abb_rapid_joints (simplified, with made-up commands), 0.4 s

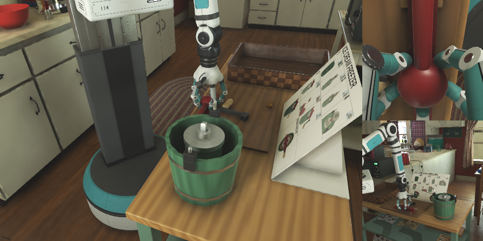R joints -30 54 117 1 8 -135, 412 209 49, 0 0 -100, -96 27 0, 52, tips 0 -34 146, 32 -10 146, 20 28 146, -20 28 146, -32 -10 146. Torso joints 799. Camera 1132 -288 572, -73 38 -57, 49 87 -4
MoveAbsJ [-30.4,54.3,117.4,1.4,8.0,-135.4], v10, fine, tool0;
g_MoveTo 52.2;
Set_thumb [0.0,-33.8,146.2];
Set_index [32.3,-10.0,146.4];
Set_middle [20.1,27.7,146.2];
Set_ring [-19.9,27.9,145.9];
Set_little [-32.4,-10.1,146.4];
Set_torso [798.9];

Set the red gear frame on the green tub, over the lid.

MoveAbsJ [-29.2,45.2,121.3,0.8,13.1,-136.0], v150, fine, tool0;
g_MoveTo 37.6;
Set_thumb [0.0,-17.9,139.4];
Set_index [9.6,-3.2,135.7];
Set_middle [7.3,9.3,136.2];
Set_ring [-7.1,9.9,137.1];
Set_little [-10.5,-3.6,136.3];
